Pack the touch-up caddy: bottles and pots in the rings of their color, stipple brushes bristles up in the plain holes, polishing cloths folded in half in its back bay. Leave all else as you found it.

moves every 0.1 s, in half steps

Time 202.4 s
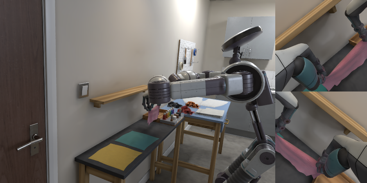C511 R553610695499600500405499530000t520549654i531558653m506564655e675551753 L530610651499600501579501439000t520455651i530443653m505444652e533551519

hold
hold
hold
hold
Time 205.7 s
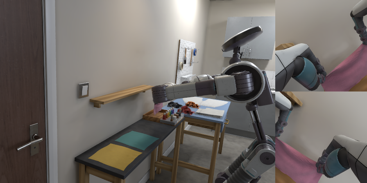C511 R574613771455588514416453526000t520549654i531558653m506564655e730545752 L550613726463588529570547446000t520454651i530444653m505443652e544568589

R460516519501502504500 L458516520503500505500e502506503
R467510516 L466512514e503504500
R475512513502500503500 L474510511
R483504510 L481506508
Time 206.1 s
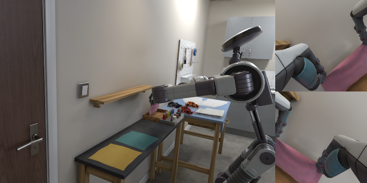C511 R566616775453587515417451526000t520549654i531558653m506564655e723549753 L543616730461587530569549447000t520454651i530444653m505443652e545568590

R489506505 L489506505501500502500
L494504502
R498500501 L497500500
hold
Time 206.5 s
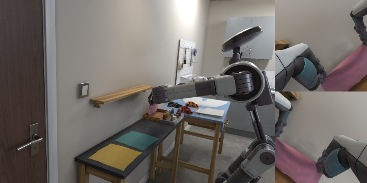C511 R565617776453587515417450526000t520549654i531558653m506564655e722550753 L541617731460587530569550447000t520454651i530444653m505443652e545569590

R500500500
hold
hold
hold
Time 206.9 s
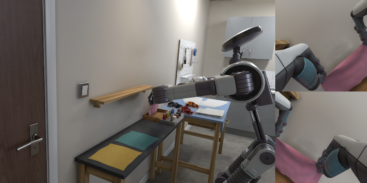C511 R565617776452587515417450526000t520549654i531558653m506564655e722550753 L541617731460587530569550447000t520454651i530444653m505443652e545569590

hold
hold
hold
hold
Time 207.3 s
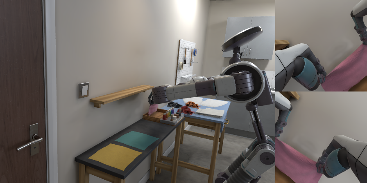C511 R565617776452587515417450526000t520549654i531558653m506564655e722550753 L541617731460587530569550447000t520454651i530444653m505443652e545569590

hold
hold
L498500501
R498504501 L492504503
R496508501 L485508506
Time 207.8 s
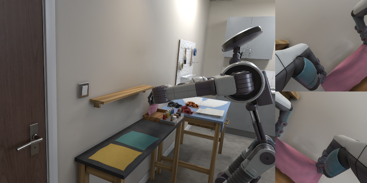C511 R565617776452587515417450526000t520549654i531558653m506564655e722550753 L540617731460587530569550447000t520454651i530444653m505443652e545569590

R493514500 L483512504
R494514499 L488512504
R497514500 L497514500
R497512500 L505514497e499502496
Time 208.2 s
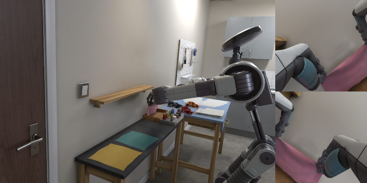C511 R564620776452587515417450526000t520549654i531558653m506564655e720552753 L538620732460587530569550447000t520454651i530444653m505443652e546571590

R499516498 L510514493
R502516499 L511514492
R506518498 L516518491499500498500
R509518496 L517518490498500497500
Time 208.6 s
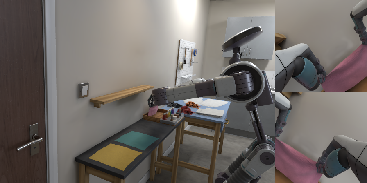C511 R564624775453587515417450526000t520549654i531558653m506564655e720554753 L541623730461587530569549447000t520454651i530444653m505443652e546572590

R507520495 L519518492497500495500
R500518500 L519520492495500493500
R492518503499500498500 L517520493494500492500e500502500
R489520505498500497500 L514520492494500492500
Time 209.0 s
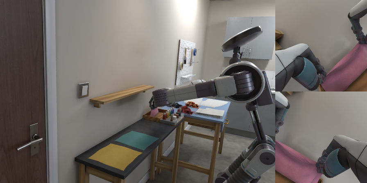C511 R564627775453587515417451526000t520549654i531558653m506564655e720556753 L545627728465590527571544445000t520454651i530444653m505443652e546574589

R489518505499500496500 L514518492494500492500
R493518505498500494500 L517520493493500490500
R500518500499500491500 L517518493493500490500
R507518495497500490500 L516518491492500489500
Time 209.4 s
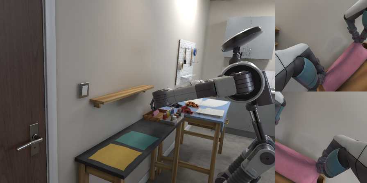C511 R563632776457590513415455527000t520549654i531558653m506564655e716555753 L549631726471593523574537443000t520454651i530444653m505443652e547575589

R515518490495500486500 L514518492492500489500e501498502
R521518488494500482500 L514518492492500489500e501496504
R523518488495500479500e487462506 L515518494491500487500
R525520487495500479500e489466505 L514520492491500487500
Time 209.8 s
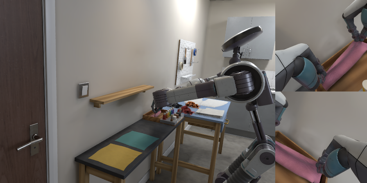C511 R568636773469594510410467528000t520549654i531558653m506564655e714550754 L552636725479596517577527441000t520454651i530444653m505444652e547575590

R522518489493500480500 L513518494489500488500
R521520488493500480500 L514520492490500490500
R519520489494500482500 L515520494492500489500
R519520489494500482500 L514518495492500489500
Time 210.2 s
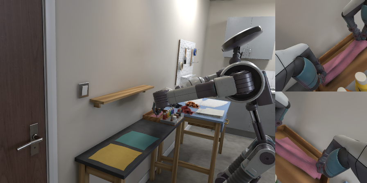C511 R573640771481598506407480530000t520549654i531558653m506564655e712546755 L555640723487599510578517440000t520454651i530444653m505444652e548576591

R519518489493500480500 L512518496491500487500
R519518489493500480500 L511518495492500489500
R513512494 L508512497494500492500
R505504497499500496500 L503504498
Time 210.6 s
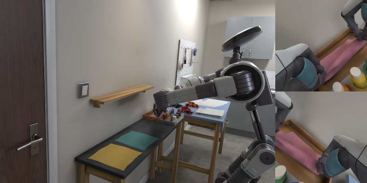C511 R576643769491600502405491530000t520549654i531558653m506564655e710544755 L557643722493600505579508439000t520454651i530444653m505444652e549577591

hold
hold
R500494500 L500494500501500502500
R501488502502500503500 L500488500502500503500
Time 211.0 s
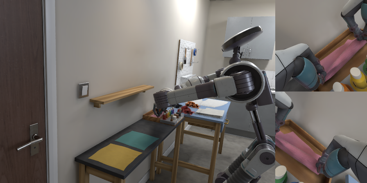C511 R576642768492600503405491530000t520549654i531558653m506564655e710544755 L557642722493600506579509439000t520454651i530444653m505444652e549577591

R504476499502500506500 L500476500505500507500
R508468497501500509500 L502466499506500508500e489484495
R508454494504500512500 L503454498507500510500e488478494
R511448495505500514500 L503448498508500511500e488478494
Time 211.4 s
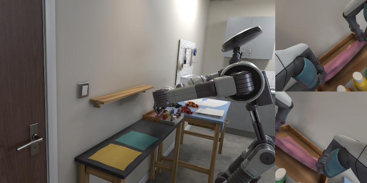C511 R577635768485599505406484530000t520549654i531558653m506564655e716543755 L557634722487599510578517440000t520454651i530444653m505444652e547575590

R511438495504500517500 L503438498510500515500e488476494
R514436495506500518500 L503436498510500515500e488476494
R513434494504500519500 L503432498510500515500e488474494
R511434492504500519500 L503432498510500515500e491472494
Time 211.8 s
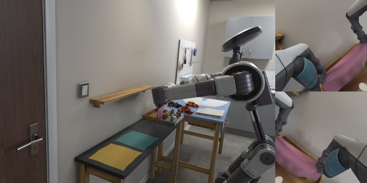C511 R579621767472596509409471529000t520549654i531558653m506564655e726541753 L558620722477595518576530442000t520454651i530444653m505444652e544569589

R508438487504500517500 L500440490510500515500e489476488
R502442479505500514500 L493444480509500513500e485476479
R496458463501500509500 L486460463506500508500e480482465
R488468452501500504500 L480470451e478484452
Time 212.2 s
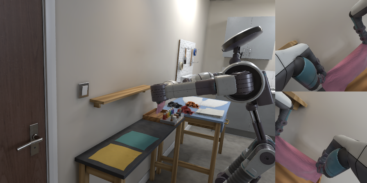C511 R579610762464593511412462528000t520549654i531558653m506564655e733540751 L556610716469592524573539444000t520454651i530444653m505443652e541565585

R478484442 L477486443499500498500e477490443
R474494435500500497500 L473494438498500497500e478492437
R472502429498500494500 L472502429497500495500e479494429
R469498426498500494500 L469498426497500495500e480490423
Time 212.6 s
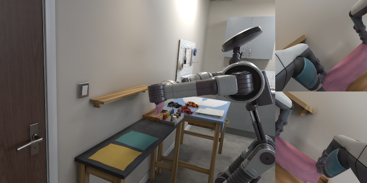C511 R574609748466593511411464529000t520549654i531558653m506564655e728541752 L550609703471593523574536443000t520454651i530444653m505443652e537563572

R469498422498500494500 L469498422495500493500e482488420
R468500420498498494500 L468500420495500493500e484490418
R468500420498498494500 L468500420494500495500e487488416
R469502422498500494500 L469502422494500495500e490488417
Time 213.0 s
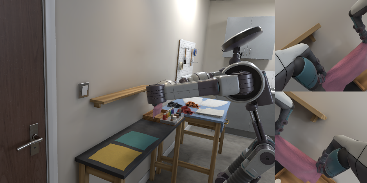C511 R567609732470595509410468529000t520549654i531558653m506564655e717542755 L544609686475595519575532442000t520454651i530444653m505443652e533561555

R469498422498500494500 L468498424497500495500e492486417
R469500422499500491500e429502507 L469502422495500493500e497488416
R470498423499500491500e427500505 L473502424495500493500e499486420
R475500427498500494500e432500502 L475500427495500493500e503484424
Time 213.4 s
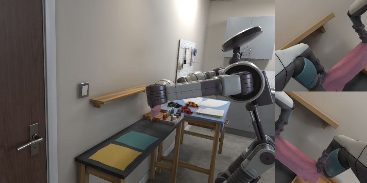C511 R561609716475596508408473529000t520549654i531558653m506564655e703543756 L538609671479596517576527441000t520454651i530444653m505444652e532558537

R488506428497500492500e440504499 L486504429494500492500e503488429
R496504429497500490500e444502498 L497502431494500492500e507486434
R506506429496500488500e449500497 L510506431491500491500
R516508432495500486500 L518508433490500490500
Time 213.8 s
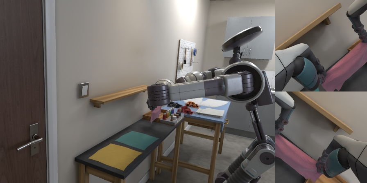C511 R561610701481598506407481530000t520549654i531558653m506564655e691543756 L538610656484598512577520440000t520454651i530444653m505444652e533555523

R528510436495500486500 L527512439491500487500
R534512444497500485500 L532512445491498487500
R534512451497500485500 L534512454491498487500
R530514459495500486500e479496498 L531514461490500490500e504492478
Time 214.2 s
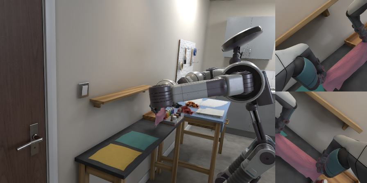C511 R568613689491600503405491531000t520549654i531558653m506564655e685544755 L544613645493600506579510439000t520454651i530444653m505444652e535555514

R525522463496498488500 L524522465490500490500
R521530470496500488500 L519530472492500489500
R510538483497500490500 L510540483494500492500
R499540496497500492500 L501542494495500493500
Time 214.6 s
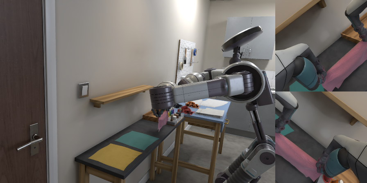C511 R571619684498600501405498530000t520549654i531558653m506564655e681545755 L548620639498600501579502439000t520454651i530444653m505444652e536556511

R491540501 L492538503
R486534508 L484530509
R479524512499500498500e483502497 L479522512e497502510
R473516514 L473516514500500500500
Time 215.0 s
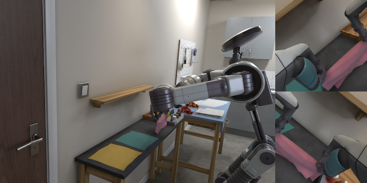C511 R568626686500600499405501530000t520549654i531558653m506564655e679548754 L545625641500600500579500439000t520454651i530444653m505444652e536559512

R469512515 L469514515
R469514515 L469516515
R470514516 L469514515
R470514516 L470514516500500500500
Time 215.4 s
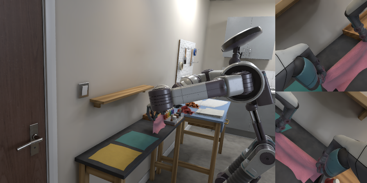C511 R562628689501600499405501530000t520549654i531558653m506564655e675549754 L538628644500600500579500439000t520454651i530444653m505444652e535560514

R472514515 L473514514
R474516511 L475516513
R477520512e485504496 L477518512e499502508
R478522511e485504496 L478522511e499502508
